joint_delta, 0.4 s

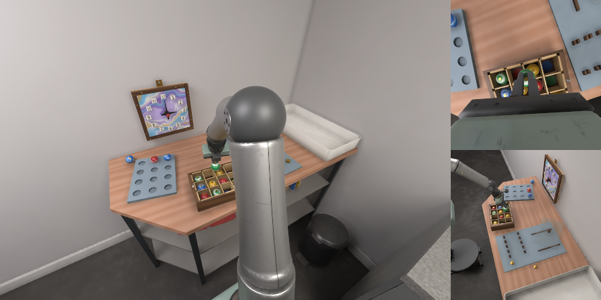R joints 18 23 4 109 -5 26 7, 580 -142 148, 36 -10 -93, -29 -96 -1, 8. Torso joints 530. Camera 8 109 704, 69 -37 -62, -47 -88 0

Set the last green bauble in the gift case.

R573481486551524466460497
